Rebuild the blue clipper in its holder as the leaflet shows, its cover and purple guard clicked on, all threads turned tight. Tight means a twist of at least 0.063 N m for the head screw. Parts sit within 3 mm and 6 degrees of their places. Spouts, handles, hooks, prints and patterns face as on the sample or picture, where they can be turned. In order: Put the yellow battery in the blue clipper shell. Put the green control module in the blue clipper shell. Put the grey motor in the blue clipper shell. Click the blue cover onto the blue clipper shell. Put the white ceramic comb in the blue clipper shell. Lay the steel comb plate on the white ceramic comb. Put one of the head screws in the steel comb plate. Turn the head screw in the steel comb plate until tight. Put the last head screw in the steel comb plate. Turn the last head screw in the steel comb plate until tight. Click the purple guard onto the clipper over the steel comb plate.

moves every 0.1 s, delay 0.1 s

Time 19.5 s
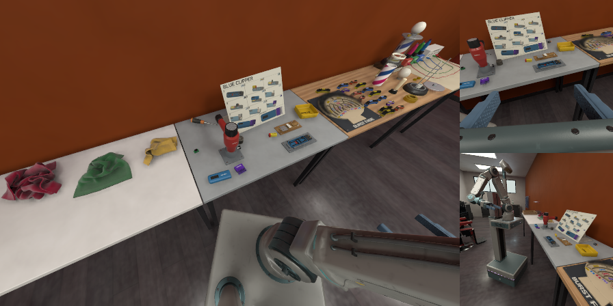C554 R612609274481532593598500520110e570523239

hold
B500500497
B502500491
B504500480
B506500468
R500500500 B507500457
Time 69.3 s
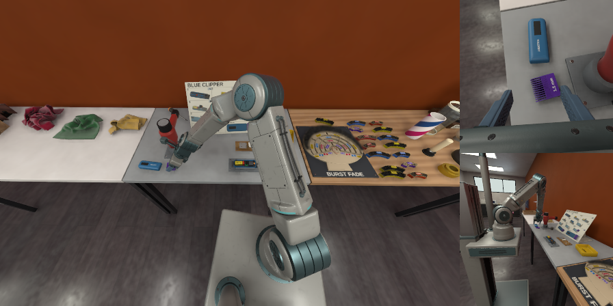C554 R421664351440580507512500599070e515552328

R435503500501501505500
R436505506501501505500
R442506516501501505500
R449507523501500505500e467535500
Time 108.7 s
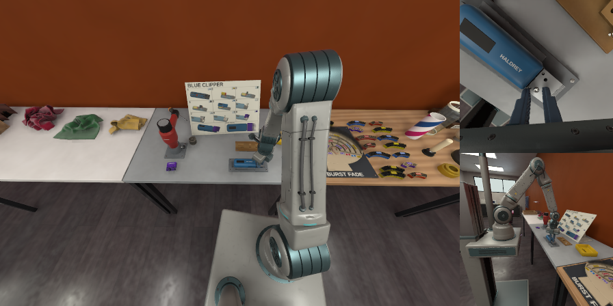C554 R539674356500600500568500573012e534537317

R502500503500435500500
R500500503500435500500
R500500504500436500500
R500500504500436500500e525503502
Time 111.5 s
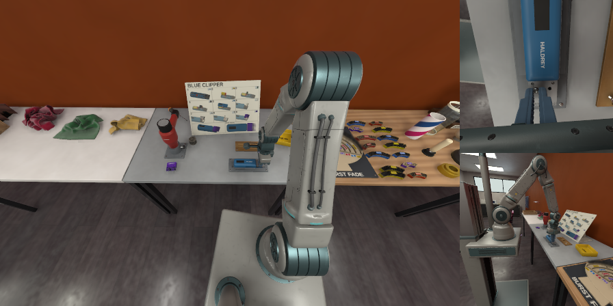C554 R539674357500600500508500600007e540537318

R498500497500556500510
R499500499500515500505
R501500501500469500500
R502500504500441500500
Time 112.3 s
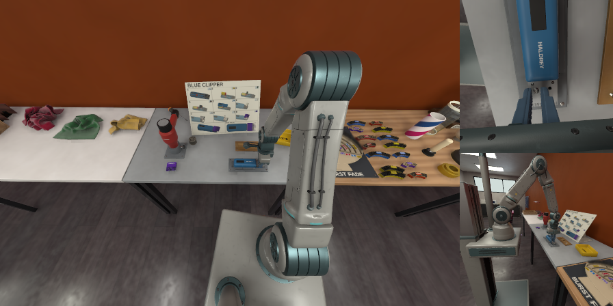C554 R539674357500600500490500599012e543537318

R498500503500444500488e521503502
R500500501500485500500
R501500499500531500500
R501500497500559500500
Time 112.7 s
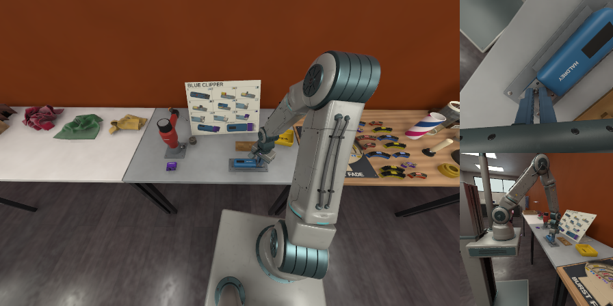C554 R539674358500600500431499573007e549538318

R500500496500564500500
R500500496500565501500e481498498
R500500496500564501500e482499498
R499500496500564501500e480499498
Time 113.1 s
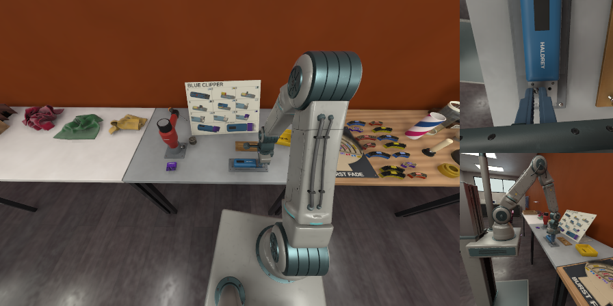C554 R539674357500600500508500600007e541537318

R498500497500556500510e481500499
R499500499500515500505
R501500502500469500500
R502500503500441500500
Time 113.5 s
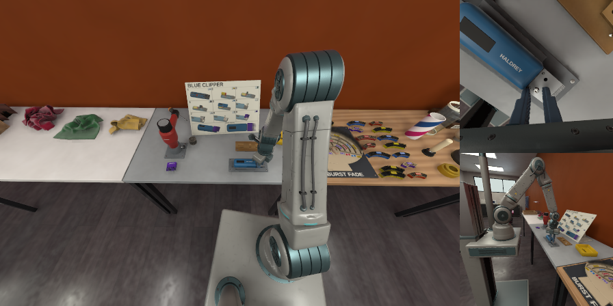C554 R539674356500600500567500574012e535537318

R502499504500436500500
R501499504500435499500
R500500504500436499500
R498501503499436500500
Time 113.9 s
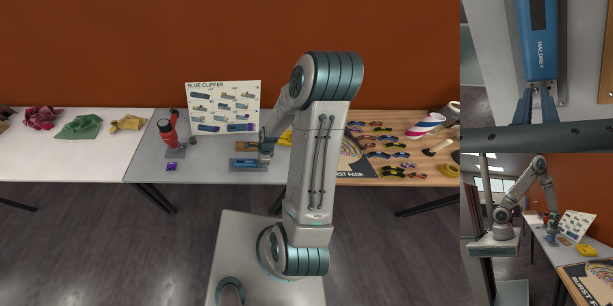C554 R539674357500600500490500600012e543537318

R498500503499440500500
R500500502500460500500
hold
hold
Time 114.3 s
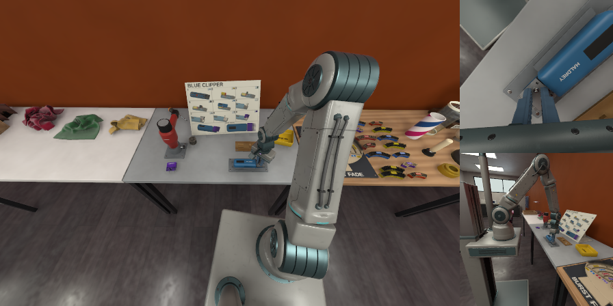C554 R538674358500600500423500564012e550538319

hold
R500499500500500500500
hold
hold
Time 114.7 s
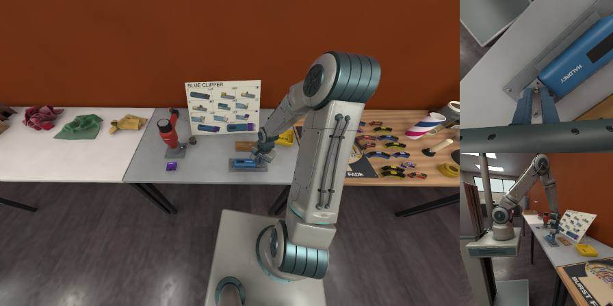C554 R539674358500600500422500562012e550538319

R501500499500525500488e495500500
R501501497500550500500
R501500496500564500500
R500500496500564500500
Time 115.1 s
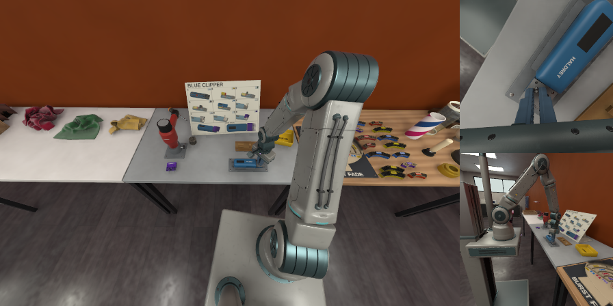C554 R539674358500600500445500583007e548538319

R499500496500564501500
R499500496500564501500
R498500497500564500500
R497500498500556500510
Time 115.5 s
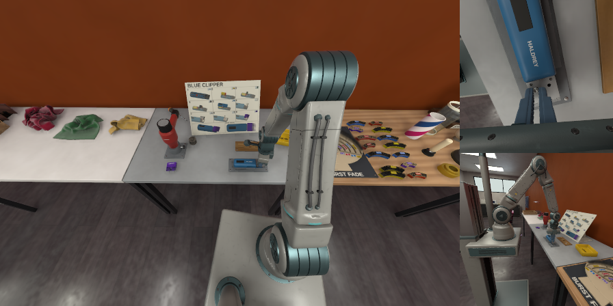C554 R539674356500600500530500595007e539537318

R499500499500515500505
R501500501500469500500e515500501
R503500503500441500500
R502500504500435500500
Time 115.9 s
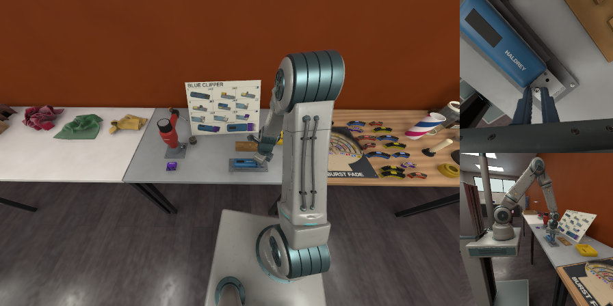C554 R539674356500600500554500584012e536537318

R501500503500435500500
R499500503500436500500
R499500503500436500500
R499500503500444499488
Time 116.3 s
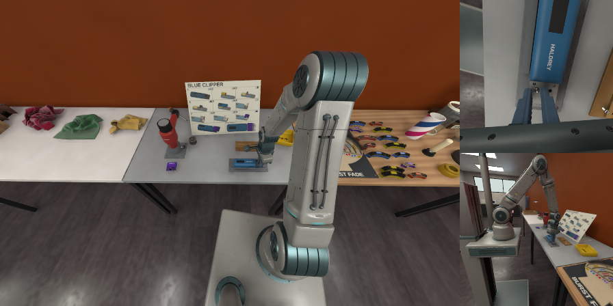C554 R539674357500600500468500595012e545537318

R500500501500485500500e507501501
R501500499500531500500
R501500497500559500500
R500500496500565500500
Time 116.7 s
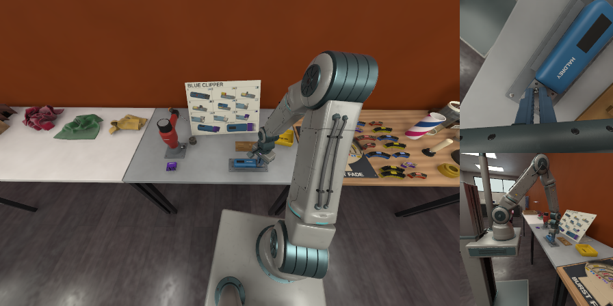C554 R539674358500600500444500583007e547538319

R500500496500565501500
R499500496500564501500e481499498
R499500496500564500500e481500498
R498500497500556500510
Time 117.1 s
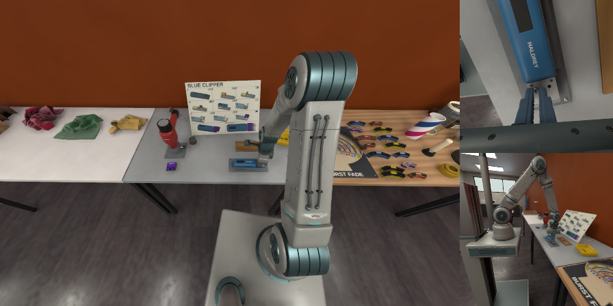C554 R539674357500600500530500595007e539537318

R500500499500515500505
R501500502500469500500
R502500504500441500500
R502500504500435500500
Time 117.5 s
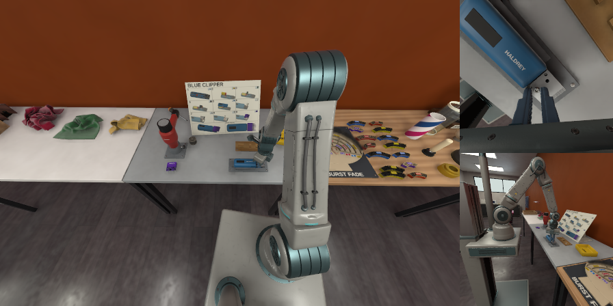C554 R539674356500600500554500584012e537537318

R501500503500435500500
R500500503500436499500
R499500503500436499500e523503502
R498500503500444500488
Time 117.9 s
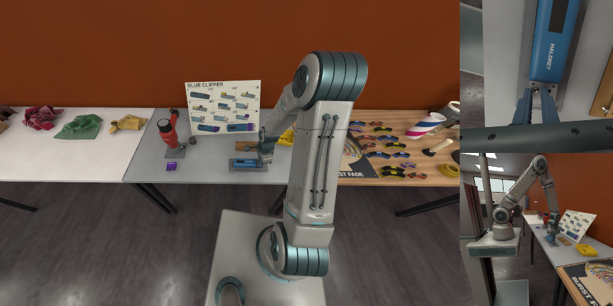C554 R539674357500600500468500595012e544537318

R500500501500485500500
R501500499500531500500
R501500497500559500500
R501500496500565501500
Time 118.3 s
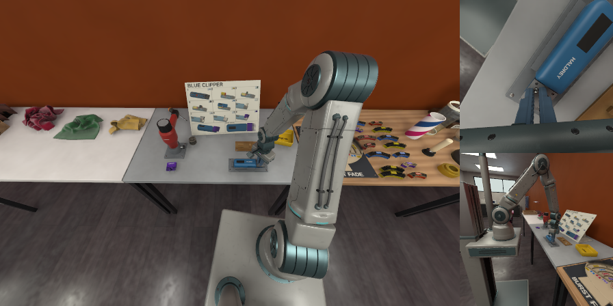C554 R539674358500600500444500583007e548538319

R500500496500565501500
R499500496500565500500
R498500497500564500500
R498500497500556500510
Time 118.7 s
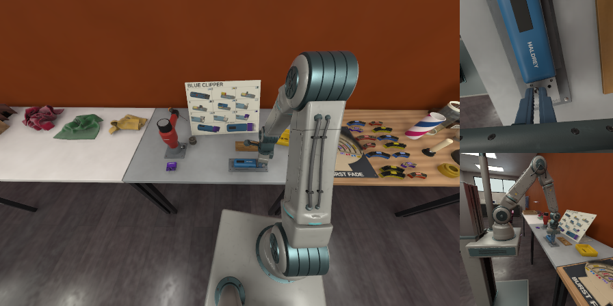C554 R539674357500600500530500595007e539537318

R499500499500515500505
R501500501500469500500e514499501
R502500504500441500500
R503500504500435500500
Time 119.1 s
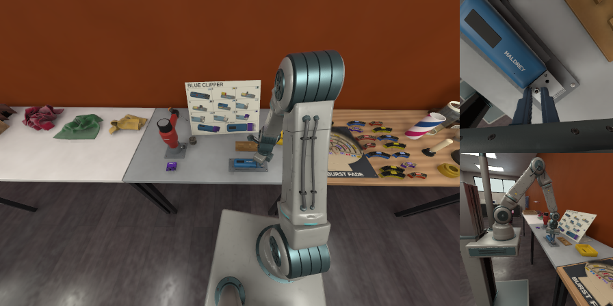C554 R539674356500600500554500584012e536537318

R501500504500435500500
R499500503500435500500
R499500503500436500500
R499500503500444500488e521503501
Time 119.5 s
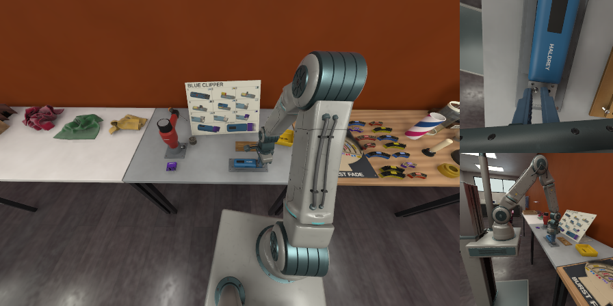C554 R539674358500600500468500595012e545537319

R500500501500485500500
R501500499500531500500
R501500497500559500500
R500500496500565500500
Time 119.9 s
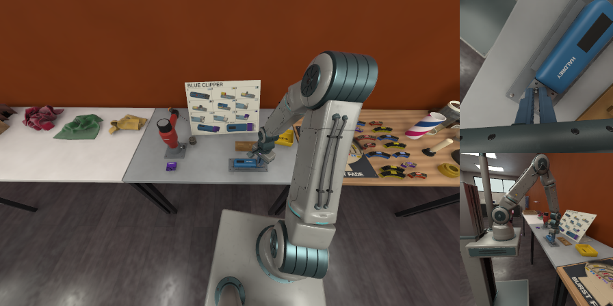C554 R539674358500600500444500583007e547538319

R500500496500565500500e480498498
R499500496500564500500
R498500497500564500500
R498500497501556500510
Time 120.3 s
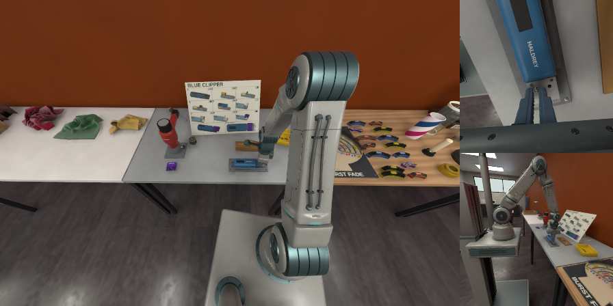C554 R539674357500600500530500595007e539537318

R499500499501515500505
R501500501500469500500
R502500504499441500500
R502500504500435500500
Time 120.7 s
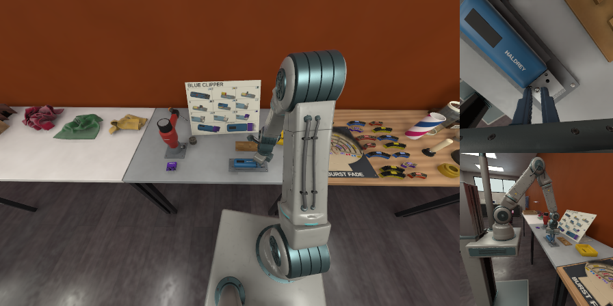C554 R539674356500600500554500584012e536537318

R501500504500435500500e525501502
R500500503500436500500e525502502
R499500503500436499500
R498500503500440499500
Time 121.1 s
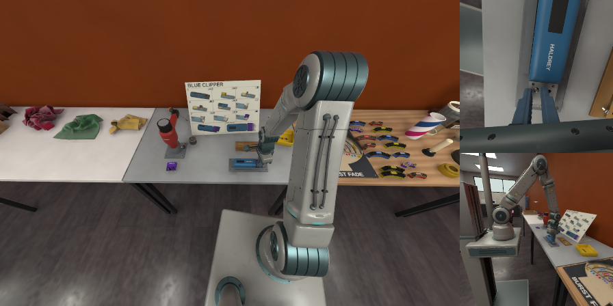C554 R539674358500600500468500595012e545537318

R499501502500460500500
R500502501
hold
hold
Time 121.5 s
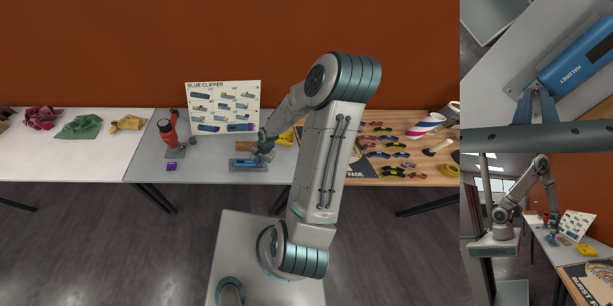C554 R538675358500600500421500562012e550538319

R500501500
R500499500500505500488
R501499499500525500500
R502499498500548500500
R501499496500562500500
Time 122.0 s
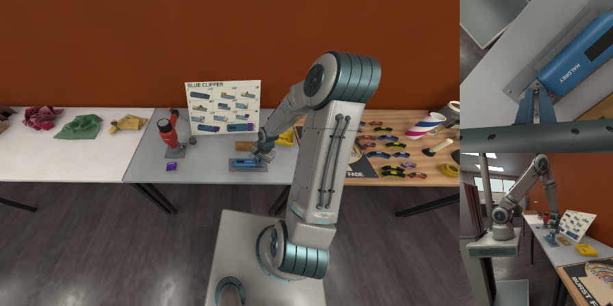C554 R539674358500600500429500571007e549538319

R501499496500565500500e481497498
R500499496500565500500
R500500501500487500500
hold
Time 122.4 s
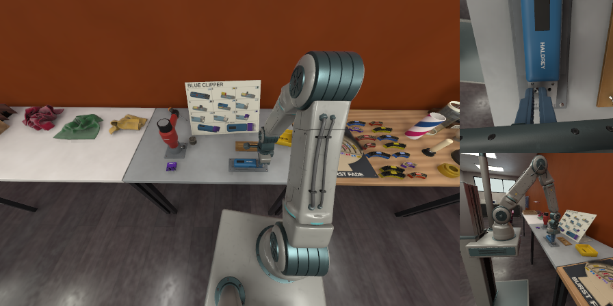C554 R539674357500600499508501600007e541537318

hold
hold
hold
hold
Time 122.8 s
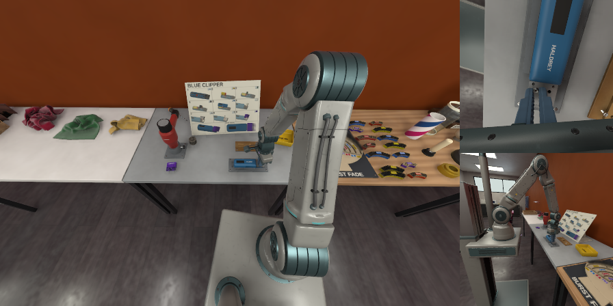C554 R539675357500600500475500597007e544537319

R500500500500500500510
R500500499500500500505
hold
hold
